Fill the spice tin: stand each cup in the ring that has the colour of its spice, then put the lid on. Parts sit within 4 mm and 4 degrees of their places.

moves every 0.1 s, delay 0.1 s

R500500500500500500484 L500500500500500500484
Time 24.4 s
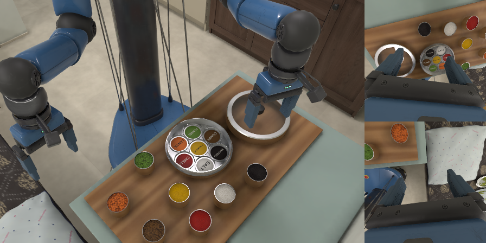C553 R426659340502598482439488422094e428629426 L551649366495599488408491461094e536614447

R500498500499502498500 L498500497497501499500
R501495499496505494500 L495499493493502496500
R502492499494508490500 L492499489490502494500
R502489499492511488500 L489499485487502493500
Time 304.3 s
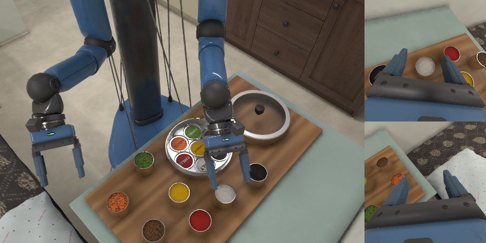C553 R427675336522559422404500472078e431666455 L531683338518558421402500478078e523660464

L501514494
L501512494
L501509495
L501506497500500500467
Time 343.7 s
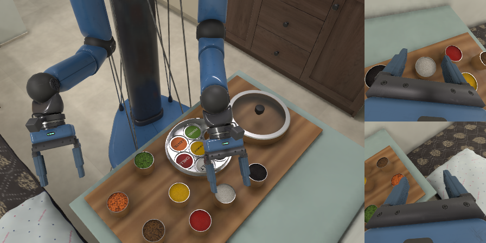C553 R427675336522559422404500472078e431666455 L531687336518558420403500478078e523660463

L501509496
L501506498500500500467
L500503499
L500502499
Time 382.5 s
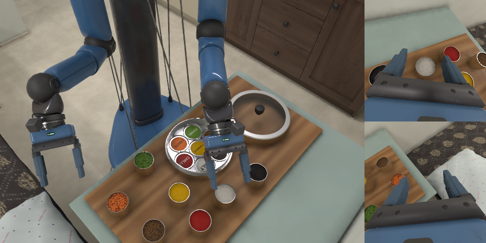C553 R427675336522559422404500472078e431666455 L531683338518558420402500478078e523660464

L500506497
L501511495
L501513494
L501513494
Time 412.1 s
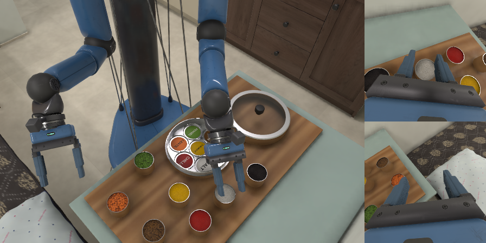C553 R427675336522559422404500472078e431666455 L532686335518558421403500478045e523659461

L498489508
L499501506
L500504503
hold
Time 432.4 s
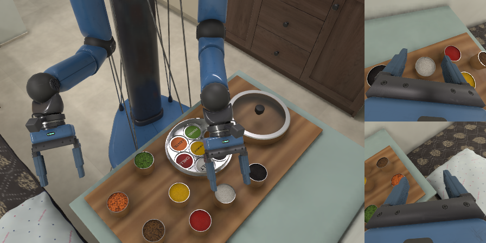C553 R427675336522559422404500472078e431666455 L531685337518558420402500478078e523660463

L501512495
L501509496
L501506497500500500467
L500503499
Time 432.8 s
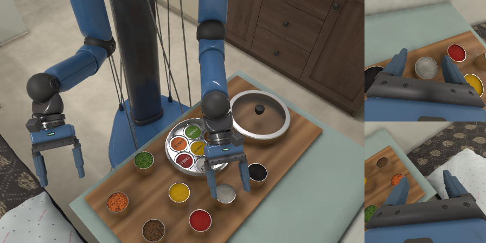C553 R427675336522559422404500472078e431666455 L532690335518558420402500478078e523659462

L500502500
hold
hold
hold
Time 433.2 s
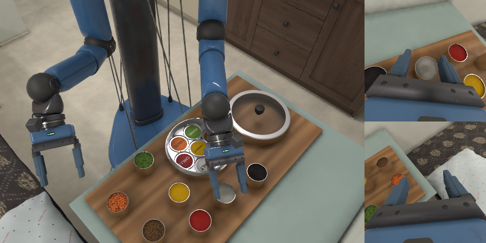C553 R427675336522559422404500472078e431666455 L532691335518558420402500478055e523659461

hold
hold
hold
L500492500
L500484501500500500533
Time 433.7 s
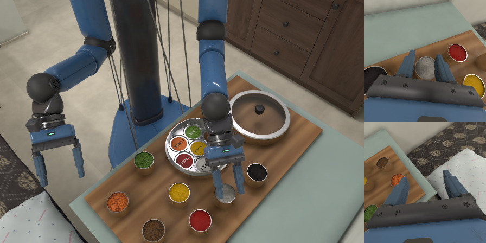C553 R427675336522559422404500472078e431666455 L532690335518558420402500478045e523659461

L499479504
L498478507
L498489508
L499501506
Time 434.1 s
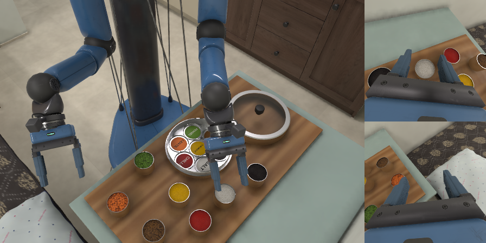C553 R427675336522559422404500472078e431666455 L531682337518558420402500478067e523659462

L500504503
hold
hold
hold
L500506497
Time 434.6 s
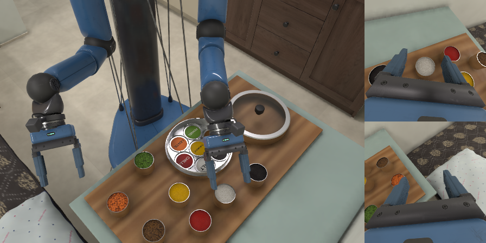C553 R427675336522559422404500472078e431666455 L531683338518558420402500478078e523660464

L501513495
L501514494
L501512494
L501509496
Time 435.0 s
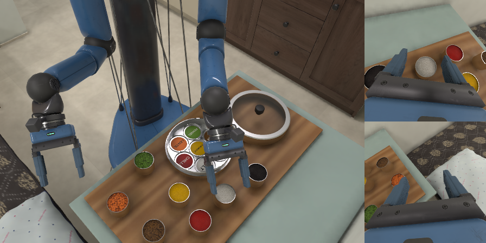C553 R427675336522559422404500472078e431666455 L531687336518558420402500478078e523659462

L501506498500500500467
L500503499
L500502499
hold
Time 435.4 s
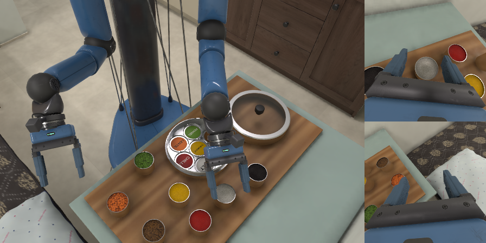C553 R427675336522559422404500472078e431666455 L532690335518558420402500478071e523659461

hold
hold
hold
hold
L500492500
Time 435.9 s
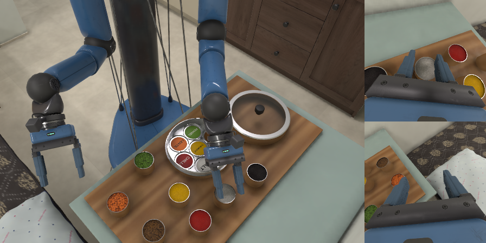C553 R427675336522559422404500472078e431666455 L532691334518558420402500478045e523659461

L500484501500500500533
L499478504
L498478508
L498489508
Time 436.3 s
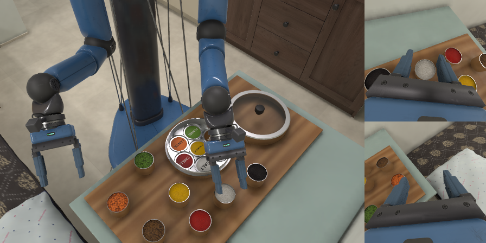C553 R427675336522559422404500472078e431666455 L531684336518558420402500478062e523659461

L499501506
L500504503
hold
hold
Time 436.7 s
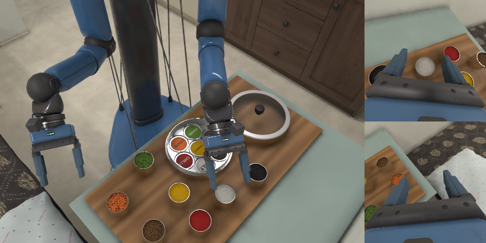C553 R427675336522559422404500472078e431666455 L531683338518558420402500478078e523660464

hold
L501506498
L501513495
L501514494
L501512494
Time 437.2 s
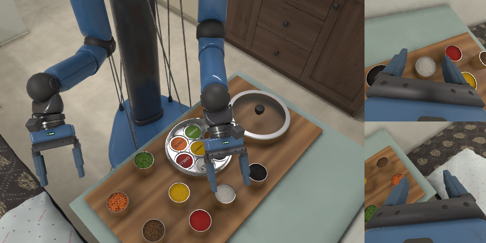C553 R427675336522559422404500472078e431666455 L531686337518558420402500478078e523659463

L501509496
L501506498500500500467
L500503499
L500502499
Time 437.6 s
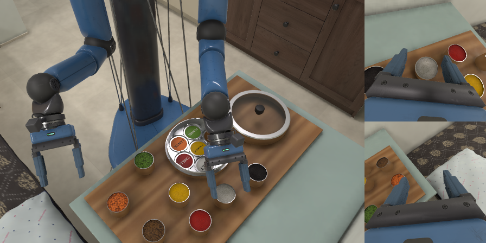C553 R427675336522559422404500472078e431666455 L532690335518558420402500478078e523659461

hold
hold
hold
hold
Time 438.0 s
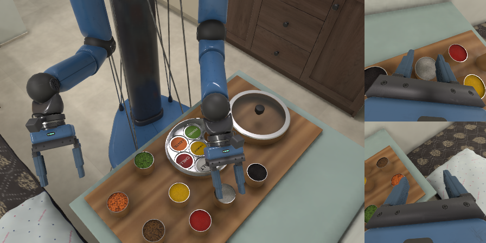C553 R427675336522559422404500472078e431666455 L532691334518558421402500478045e523659461

hold
hold
L500492501
L500484501500500500533
L499479504
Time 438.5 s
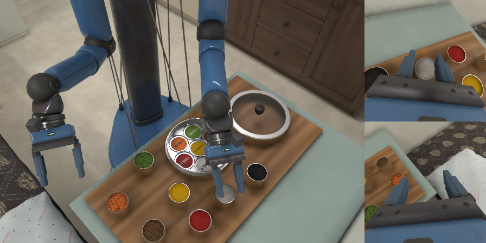C553 R427675336522559422404500472078e431666455 L532688335518558420402500478045e523659461

L498478507
L498489508
L499501506
L500504503
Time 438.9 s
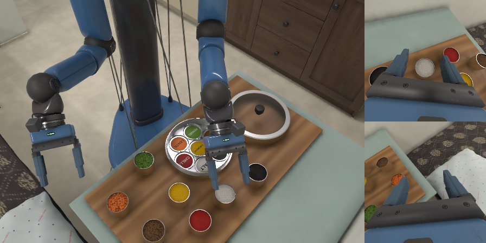C553 R427675336522559422404500472078e431666455 L531682337518558421402500478078e523659463

hold
hold
hold
L500506498
L501513495
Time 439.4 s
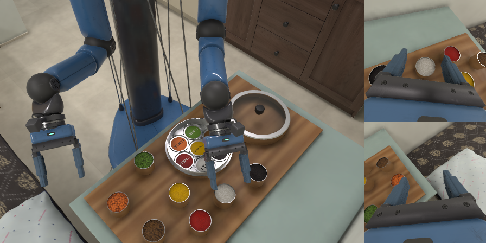C553 R427675336522559422404500472078e431666455 L531683338518558420402500478078e523660464

L501514494
L501512494
L501509496
L500506498500500500467
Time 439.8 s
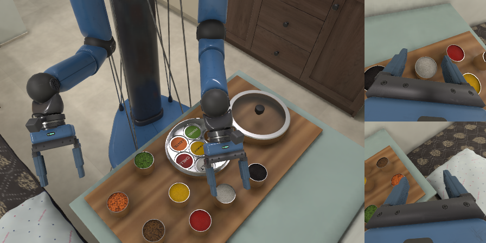C553 R427675336522559422404500472078e431666455 L532689335518558421402500478078e523659462

L500503499
L500502499
hold
hold
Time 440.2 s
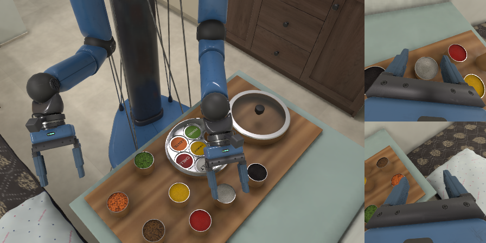C553 R427675336522559422404500472078e431666455 L532691335518558421402500478066e523659461

hold
hold
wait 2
L500492500
L500484501500500500533
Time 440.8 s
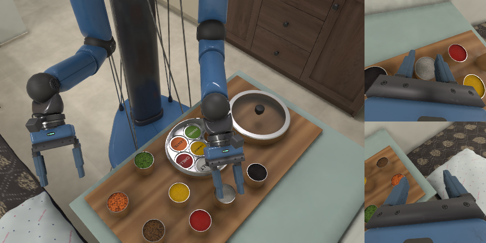C553 R427675336522559422404500472078e431666455 L532691334518558421402500478045e523659461

L499479504
L498478508
L499489508
L499501506
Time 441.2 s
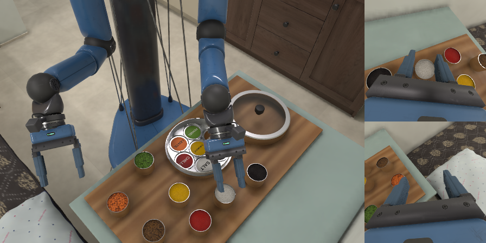C553 R427675336522559422404500472078e431666455 L531682336518558421402500478047e523659462

L500504503
hold
hold
hold
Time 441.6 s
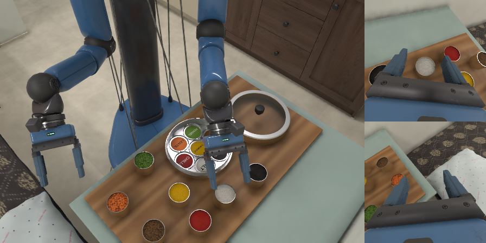C553 R427675336522559422404500472078e431666455 L531683338518558421402500478078e523660464

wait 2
L500506497
L500513495
L501514494
L501512494
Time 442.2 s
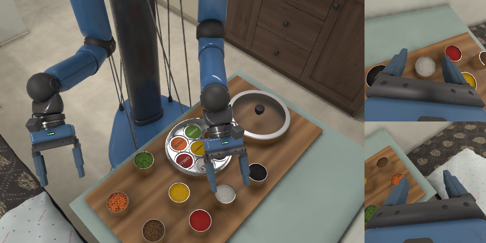C553 R427675336522559422404500472078e431666455 L531686337518558421402500478078e523659463

L501509496
L501506498500500500467
L500503499
L500502499
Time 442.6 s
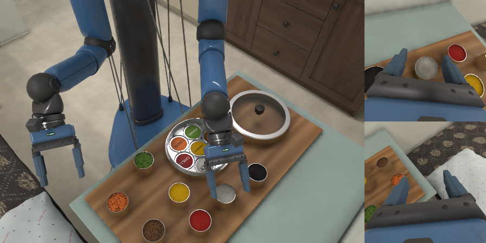C553 R427675336522559422404500472078e431666455 L532690335518558421402500478078e523659461

hold
hold
hold
hold
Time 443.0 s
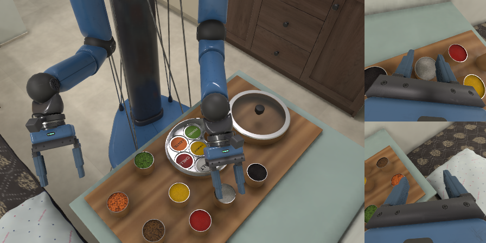C553 R427675336522559422404500472078e431666455 L532691334518558421402500478045e523659461

hold
hold
L500492501
L500484501500500500533
L499479504
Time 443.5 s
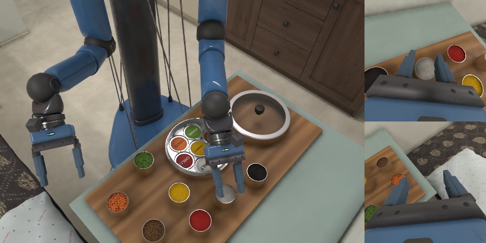C553 R427675336522559422404500472078e431666455 L532688335518558421402500478045e523659461

L498478507
L498489508
L499501507
L500504503
